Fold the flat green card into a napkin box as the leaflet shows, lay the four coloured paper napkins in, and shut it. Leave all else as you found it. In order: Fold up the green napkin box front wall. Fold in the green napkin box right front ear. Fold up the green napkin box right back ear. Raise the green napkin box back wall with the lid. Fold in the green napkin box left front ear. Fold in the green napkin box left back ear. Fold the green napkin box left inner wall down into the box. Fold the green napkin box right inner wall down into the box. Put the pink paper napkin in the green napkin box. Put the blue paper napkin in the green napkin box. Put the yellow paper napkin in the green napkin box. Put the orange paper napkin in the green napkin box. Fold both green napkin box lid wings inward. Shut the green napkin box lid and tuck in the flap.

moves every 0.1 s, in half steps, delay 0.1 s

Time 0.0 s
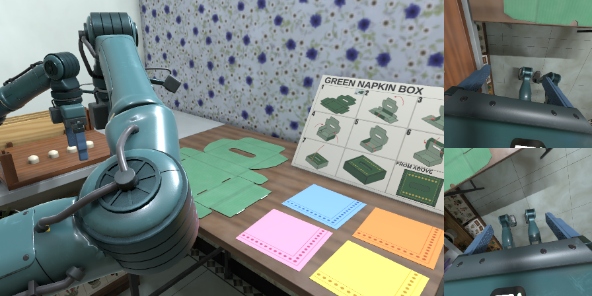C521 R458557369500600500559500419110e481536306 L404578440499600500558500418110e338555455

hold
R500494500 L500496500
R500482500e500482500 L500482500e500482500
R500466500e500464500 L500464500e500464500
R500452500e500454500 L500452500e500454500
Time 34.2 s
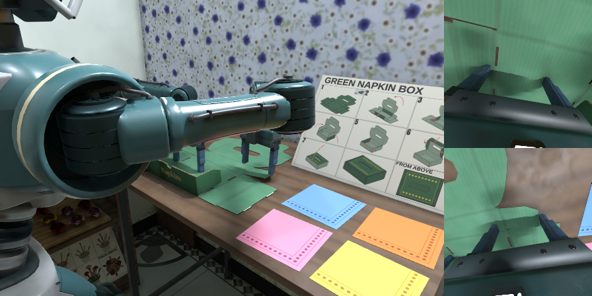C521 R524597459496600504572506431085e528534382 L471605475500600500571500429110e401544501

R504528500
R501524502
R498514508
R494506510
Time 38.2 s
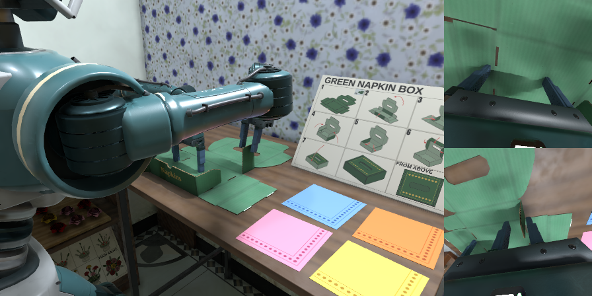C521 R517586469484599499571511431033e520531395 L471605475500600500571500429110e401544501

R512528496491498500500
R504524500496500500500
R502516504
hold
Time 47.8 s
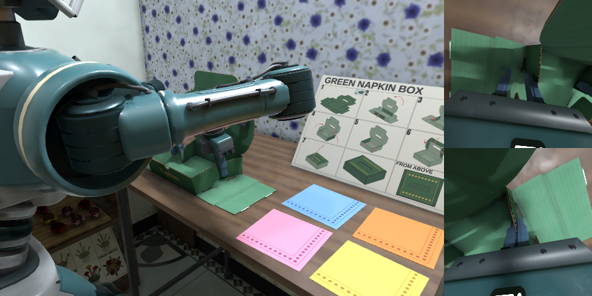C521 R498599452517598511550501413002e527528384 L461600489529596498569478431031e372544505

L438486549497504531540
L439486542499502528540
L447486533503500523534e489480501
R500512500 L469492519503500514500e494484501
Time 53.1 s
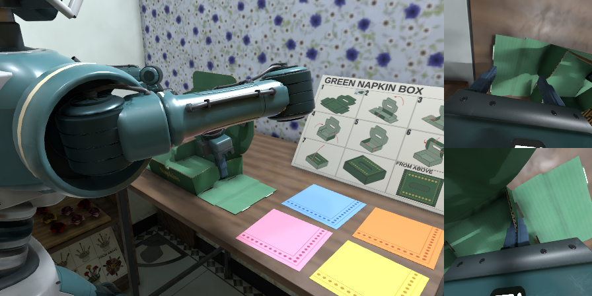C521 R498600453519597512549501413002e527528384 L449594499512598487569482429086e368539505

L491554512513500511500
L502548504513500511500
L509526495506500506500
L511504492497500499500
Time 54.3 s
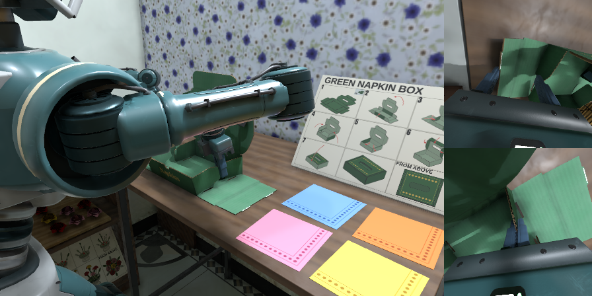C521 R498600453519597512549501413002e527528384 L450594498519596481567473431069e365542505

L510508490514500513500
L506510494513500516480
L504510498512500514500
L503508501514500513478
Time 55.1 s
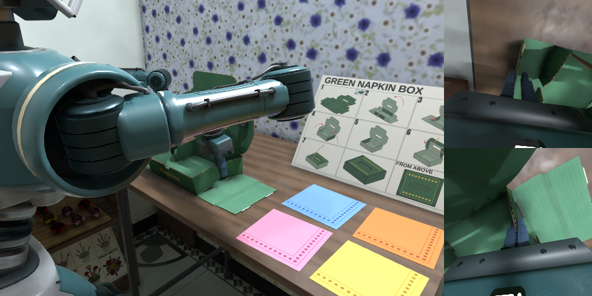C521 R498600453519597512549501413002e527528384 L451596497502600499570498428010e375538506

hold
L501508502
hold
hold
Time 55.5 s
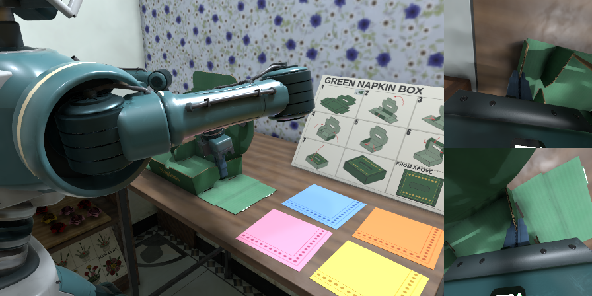C521 R498600453519597512549501413002e527528384 L451596497500600500570500428002e376538506

hold
L504488498
L506468494
L512456489
L518454483
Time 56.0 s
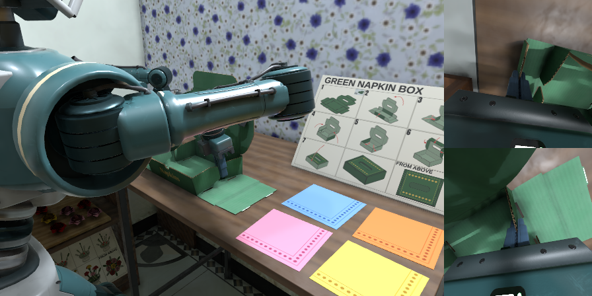C521 R498600453518598512549501413002e527528384 L451593497500600501570500428002e377537506

L525456475
L531462469
L536472465
Re499512503 L537482464e537486496
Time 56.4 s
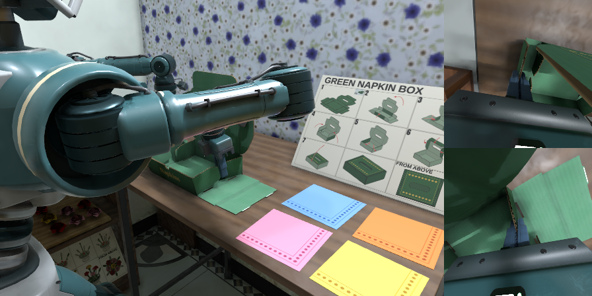C521 R498600453518598512549501413002e527528384 L455583493499600501570502428002e382533505

L536492465
L533500468496502497512
L521504480
hold
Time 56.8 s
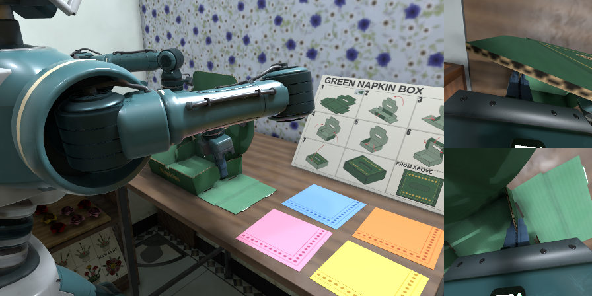C521 R498600453518598512549501413002e527529384 L462579486499600501570501429002e390531504

L503502501499500498500
hold
L500498504
L495492507
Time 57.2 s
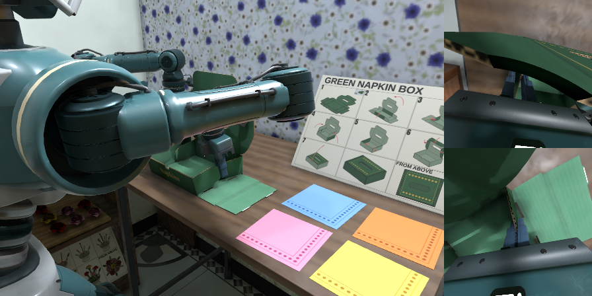C521 R498600453518598512550501413002e527529384 L463580485500600500570500428015e390531504

L484478516
L470468525
L457472542
L445484555
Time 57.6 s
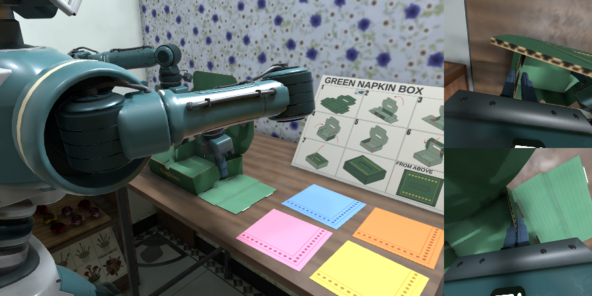C521 R498600453518598512550501413002e527529384 L459576488500600500570500428014e386530505

L440496562
L441506564
L453524553
L466544539
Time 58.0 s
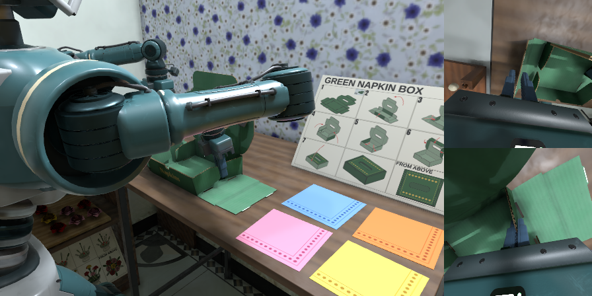C521 R498600453518598512549501413002e527529384 L447574500501600500570500428014e372530506

L484554520e478514501
L498552505500500500512e494510501
Re497502504 L516532491504500495500
L529512482510500493524
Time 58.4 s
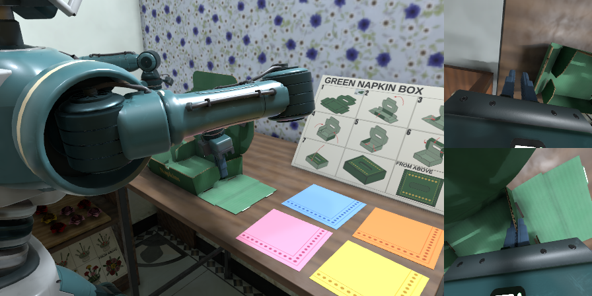C521 R498600453518598512549501413002e527529384 L442584505500600500570500428017e367533505

L536498478510500490500
L539490476511500487520
L537486476512500484500
L538484473511500483517
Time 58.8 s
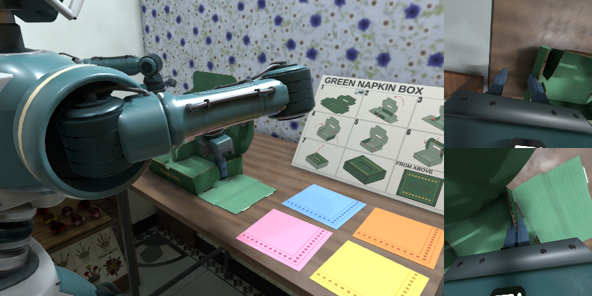C521 R498600453518598512550501413002e526528384 L449584501508599507570500428049e370534506

L537486471509500484500
L536490469508500485507
L534502466505500484500e516498500
L536516465502498483500
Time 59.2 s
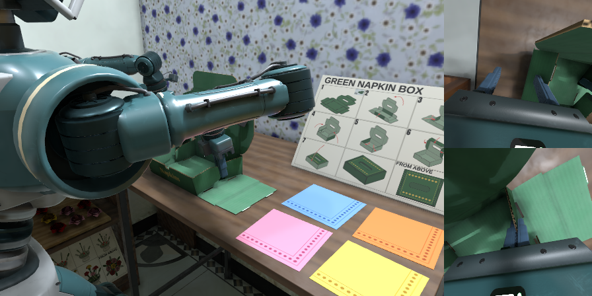C521 R498600453518598512549501413002e526528384 L456581494520597515569497428070e373534506

L534532466498498483500
L531542469495500482493
L527540474499500485500
L523534479504500491486
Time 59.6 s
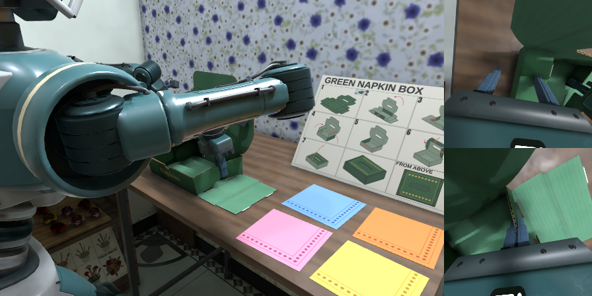C521 R498600453518598512549501413002e526527384 L463586487532593516569488429066e375537506

L516530484512500498500
L509528491518500504490
L504524495520500503500
L500526500520498503493
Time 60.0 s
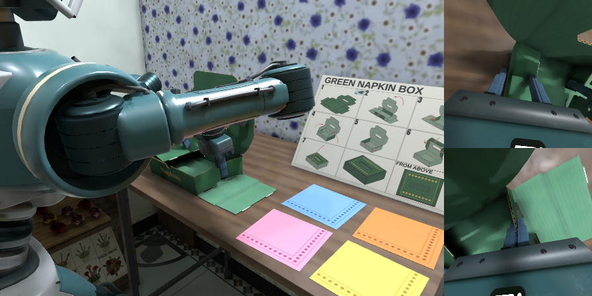C521 R498600453518598512550501413002e526528384 L466591483536590523569491428043e380540505

L497532504520498503500
L495538507518500504492
L491544509516500505500
L491548512516500505488
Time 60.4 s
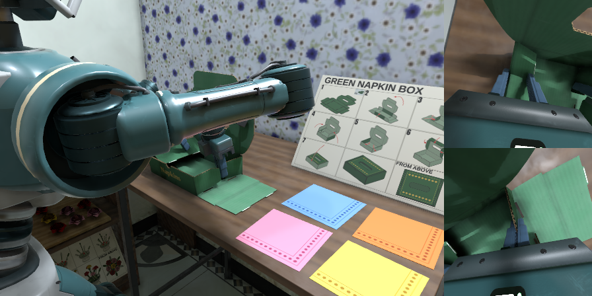C521 R498600453518598512550501413002e526528385 L466592483538585537569500428038e383541505

L487552514515498508500
L485554515513498511483
L484556518512498514500
L483556518510498515464
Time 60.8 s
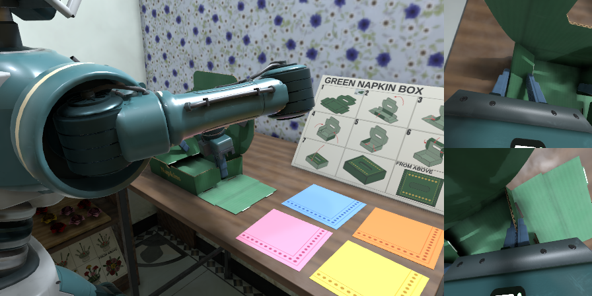C521 R499600452518598512550501413002e526528385 L466592483542578546569506428036e384542505

L483556518508496514500
L481558519505494513500
Le506506499
hold
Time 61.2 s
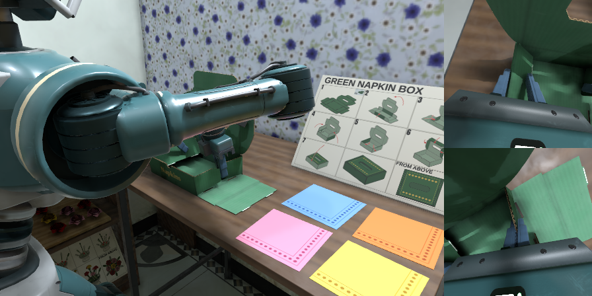C521 R499600452518598512550501413002e526528385 L466593484544574550569509428035e385543505

hold
L484550518
hold
hold
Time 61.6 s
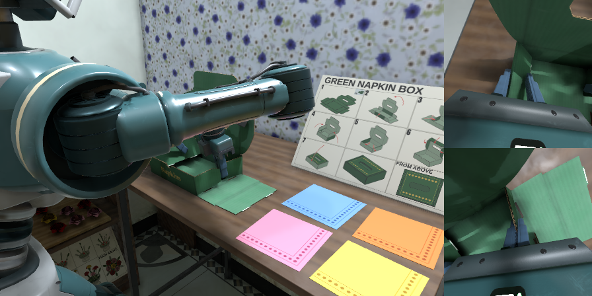C521 R499600452518598512550501413002e526528385 L465594484544574551569509428032e385542505

L486544517500498516500
hold
L487542514
hold
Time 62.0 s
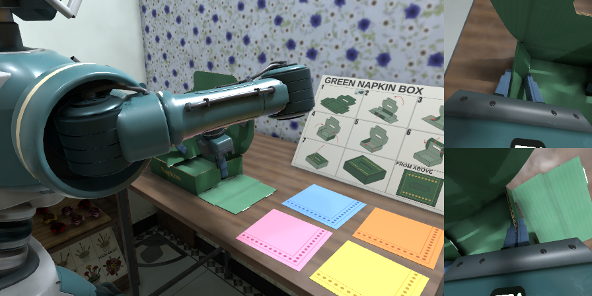C521 R498600452518598512550501413002e526528385 L465595484543574551569510428029e385543505

hold
hold
hold
hold
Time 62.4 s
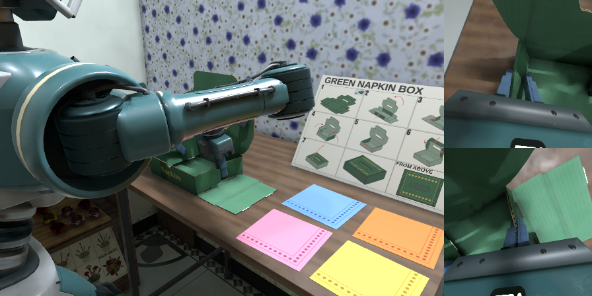C521 R498600453518598512550501413002e526528385 L465595485542575551569510428025e385543505

hold
hold
hold
L492524507506500503526
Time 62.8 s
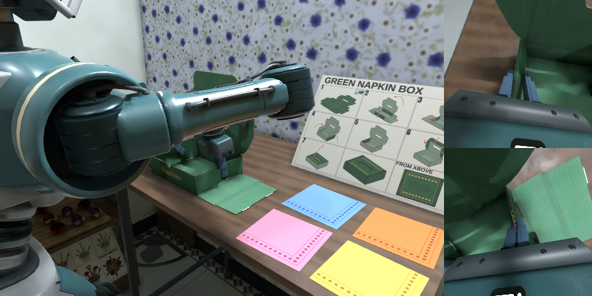C521 R498600453518598512550501413002e526528385 L464596485541575551569511428021e385543505

L490522507513502495530
L497518511516500491500
L501514511515500490500
L507516508513502491500
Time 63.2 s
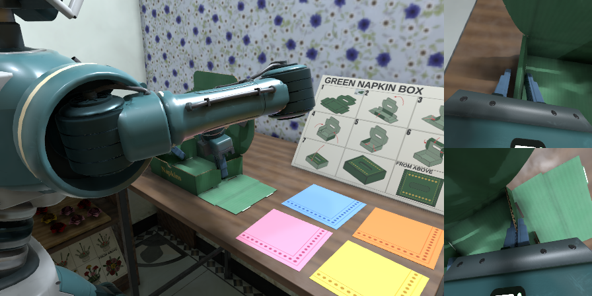C521 R498600453519598512549501413002e526528384 L463599486545570556569513429036e384546504

L506522503512502493500
L505526502
L505530502
L505528502504498498500
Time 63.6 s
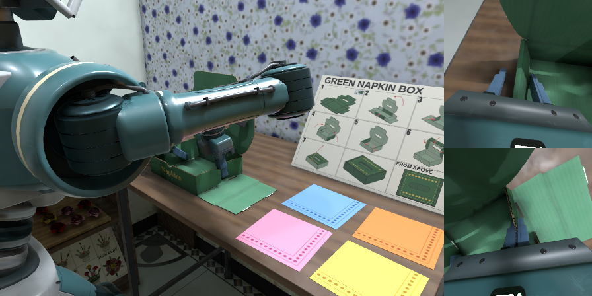C521 R498600453519598512549501413002e526528385 L464598486550564559568513428049e384547504

L504524503505498497482
L502516504504496500500
L497508506502494504460
L495504507499494507465
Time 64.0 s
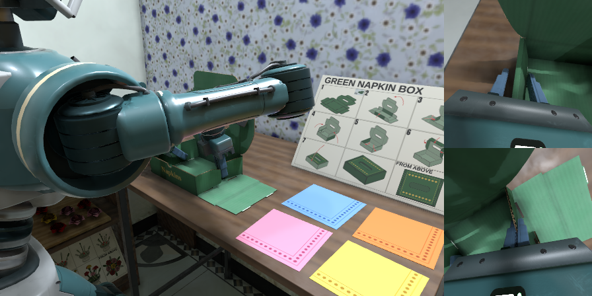C521 R498600453519598512549501413002e526528384 L464599485550565557567512427036e383547504

L492500507496494509500
L494498506495494507500
L495500503497496506500
L496502505499498507500
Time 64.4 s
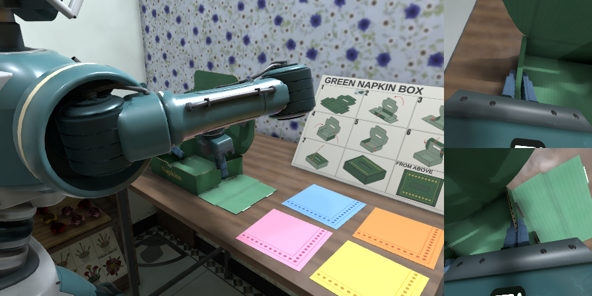C521 R498600453518598512549502413002e527528384 L463598485545570555568512428013e383546504

L497504506500498509500
hold
L495504507
hold
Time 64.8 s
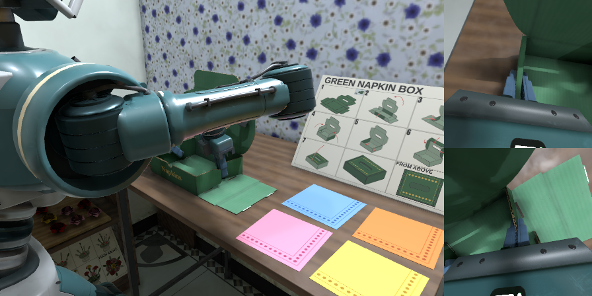C521 R498600453518598512549502413002e527528384 L463598485546571553568510428011e382546504

hold
L498510508506496506505
L498514508509498504500
L501514511513498500505e514506497
L503514510517498493505e512508498
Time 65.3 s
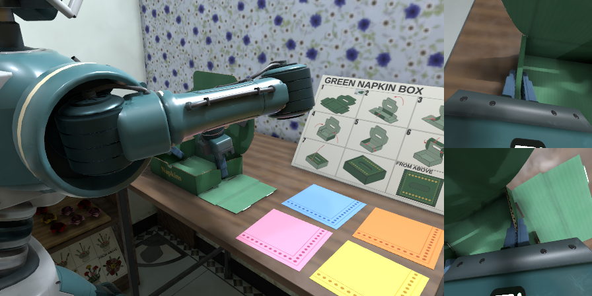C521 R498600453519598512550501413002e526527385 L463599485546570554568511427013e382546504

L504516512516498491505
L503518510514498492500
L503520510
hold
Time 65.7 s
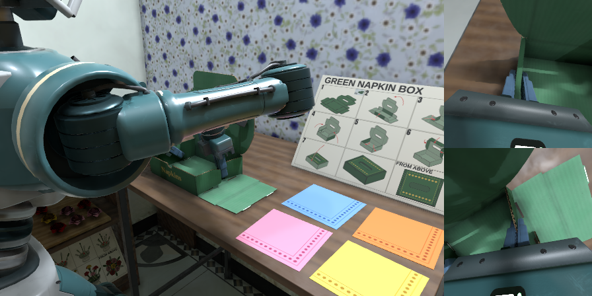C521 R498600453519598512550501413002e526527385 L464599486549565557568512428013e383547504

hold
R501512497496500502507 L506522511511498499507
R501504497496500502516 L509522513512498501500
R499502498 L509524513512498501500
R501498502500500500523 L508524511512496501500
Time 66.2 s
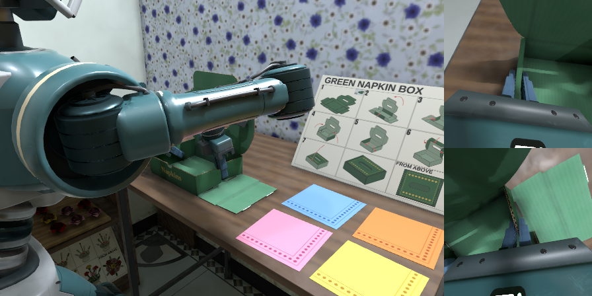C521 R498600452518598511550500413011e526528384 L464599486549565558568513428013e383547504

L502524508
R504500500 L498524505508496498500
R512486493499496503500
R519470485497492504500
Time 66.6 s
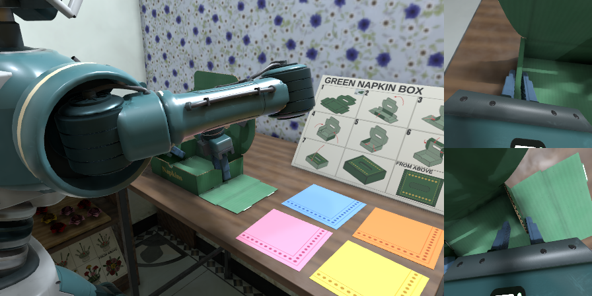C521 R498600452518598511550500413034e527527384 L464599486549565558567514427014e384547504

R516458484498482508500
R510454490497472511540
R509452491496468514540
R515454485494470515540
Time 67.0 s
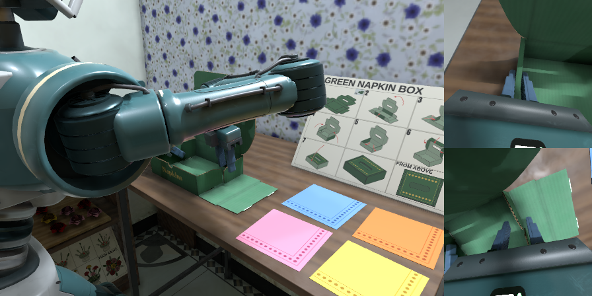C521 R501591449512599512561502420036e529524377 L464599486549565558568514428014e383547504

R539470463491480514540
R559490441491490512500
R565512435491498512500
R555530443491500509500e512514441
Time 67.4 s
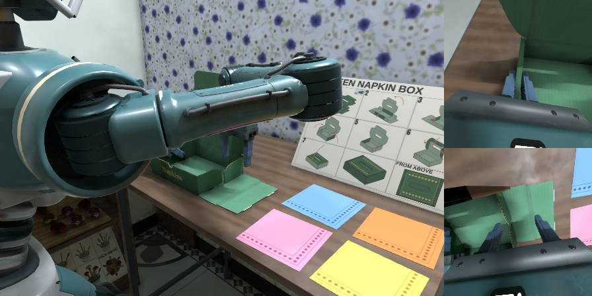C521 R509584441500600508572505431072e533524366 L464599486549565558568513428014e384547504

R536548465494500506500
R517554486
R507538496
R503514501
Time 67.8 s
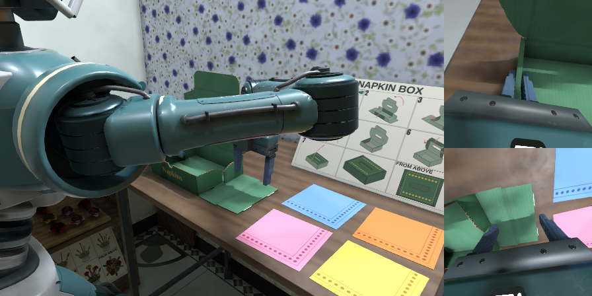C521 R517593432496600504572506431085e535528358 L464599486549565558568514428014e383547504

hold
hold
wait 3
R499500503
hold
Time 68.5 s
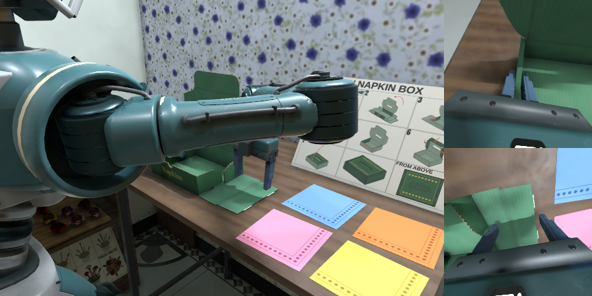C521 R517594432496600504572506431085e535529358 L464599486549565558568514428014e384547504

R501502502
hold
R503506501
R503524501
R503544501500502500500
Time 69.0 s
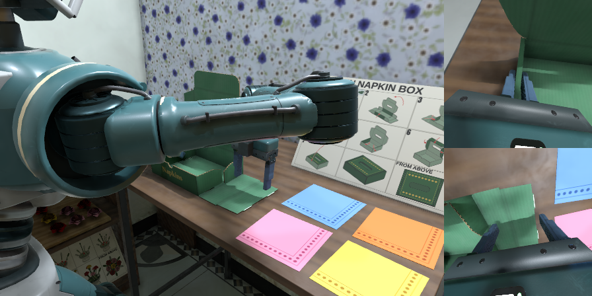C521 R517595432496600504572506431085e535529358 L464599486549565558568514428014e384547504

R503548501
R501538502
R501520502
R501508502
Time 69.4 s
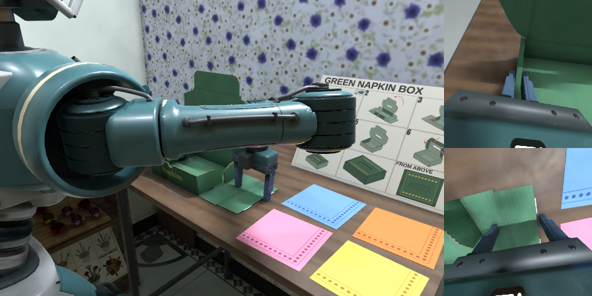C521 R517603432496600504571506430085e535533358 L464599486549565558568514428014e384547504

hold
hold
R497506506
R491506509
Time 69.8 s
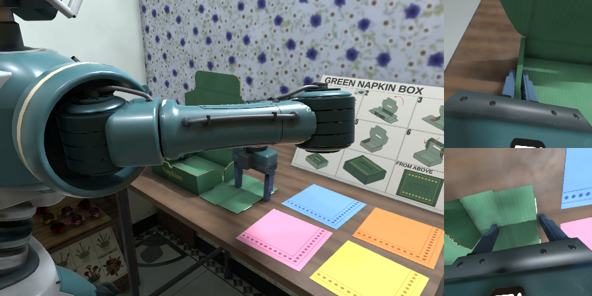C521 R517603432497600504571505430085e535533359 L464599486549565558568514428014e384547504

R489506513 L500524504506498499507
R487506514
R492504511
R493502508
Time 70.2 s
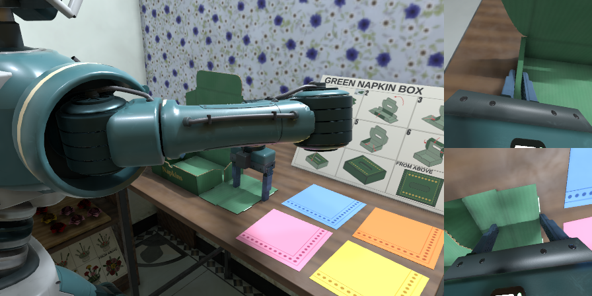C521 R516603433497600503571504430087e534533361 L464599486549565558568514428014e384547504

R493500508e498492505
R493496508e500492500
R493492508
R493488508505500504500
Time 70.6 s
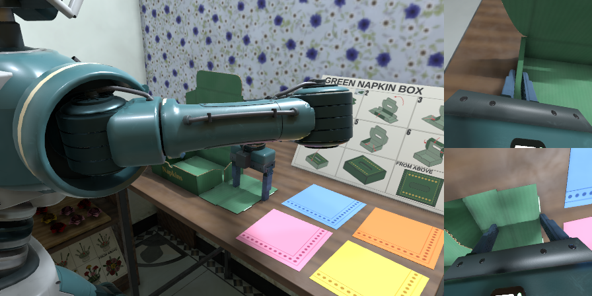C521 R516603433497600503571504430087e534532361 L464599486549565558568514428014e384547504

R493484508506500506500
R491482509507500508500
R490480510507500508500
R491478512507500508500
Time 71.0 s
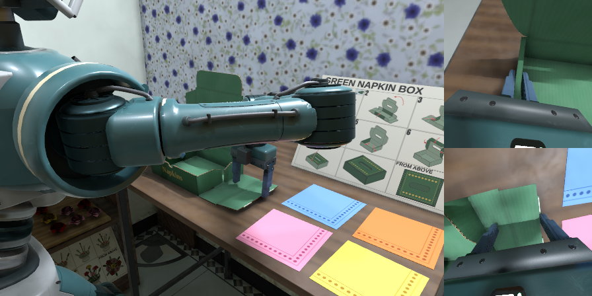C521 R516599434495600506571508430088e535531359 L464599486549565559568514428014e384547504

R487478514507500510500
R485478515509500509500
R484476516509498509500
R483476518507498510500
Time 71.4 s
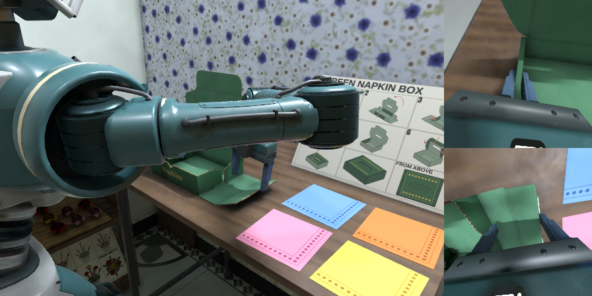C521 R515594435491599510570513430088e535530357 L464599486548565559568514428014e384547504

R481478519507500510500
R480482522507500510500
R484490518507500508500
hold
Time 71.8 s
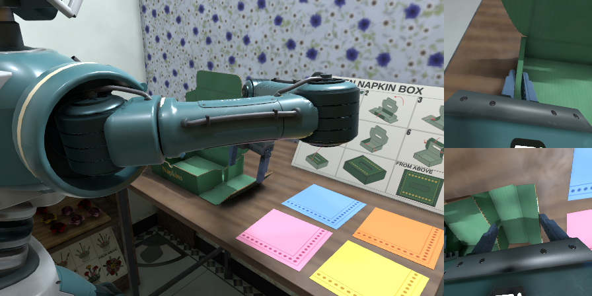C521 R512589437487598513570518431087e535529357 L464599486548565559568514428014e384547504

hold
hold
R508512493502500504500
R521520480500500500500
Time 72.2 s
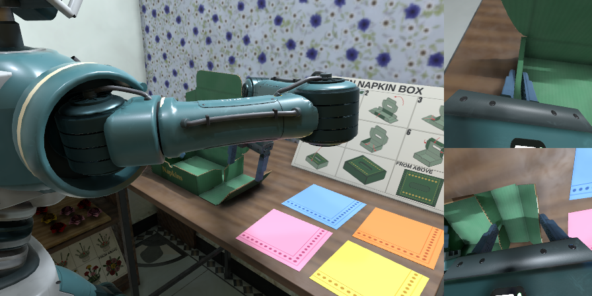C521 R512589437487598513570519431086e535529357 L464599486548565559568514428014e384547504

R525536475495500496500
R519548481490500490500e499504507
R511554492487500489500
R503546501490500490500
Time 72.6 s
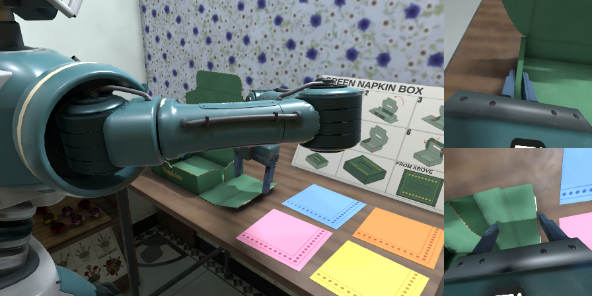C521 R517597433492599508571511430085e535531355 L464599486548565559568514428014e384547504

R495528507
R492504511501500502500
R492484511507500510500
R494474510514500513500
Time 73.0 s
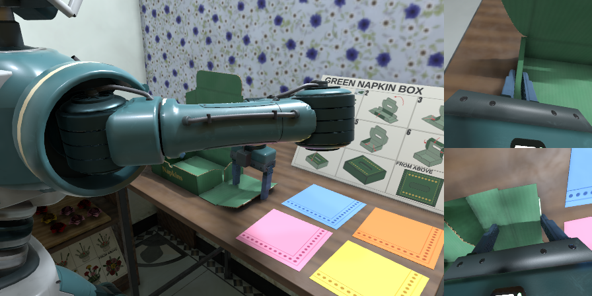C521 R516601434494600506571508430086e535532359 L464599486548565559568514428014e384547504

R492470511515500515500
R491472512516500516494 L500522504
R489476513515500515500
R489480513510500510483
